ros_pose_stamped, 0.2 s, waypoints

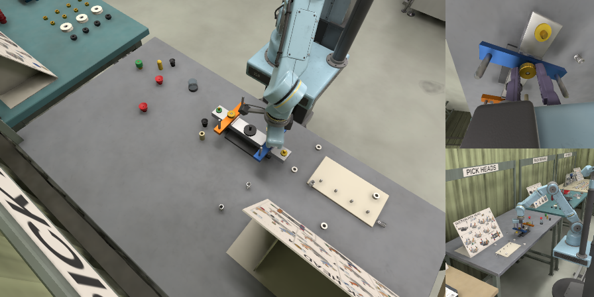R 510 215 89, -1 -1 -100, 85 53 -1, 24. Base. Camera 950 380 775, -40 -31 -86, -63 77 1
pose: {position: {x: 0.5101, y: 0.2145, z: 0.0894}, orientation: {x: -0.483, y: -0.876, z: 0.004, w: 0.002}}
gripper: {position: 0.0242}
base: {forward: 0.0000, left: 0.0000, turn_left: 0.000}

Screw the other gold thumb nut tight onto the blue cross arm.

pose: {position: {x: 0.5103, y: 0.2247, z: 0.0894}, orientation: {x: -0.806, y: -0.591, z: 0.002, w: -0.003}}
gripper: {position: 0.0000}
base: {forward: 0.0000, left: -0.0001, turn_left: 0.000}
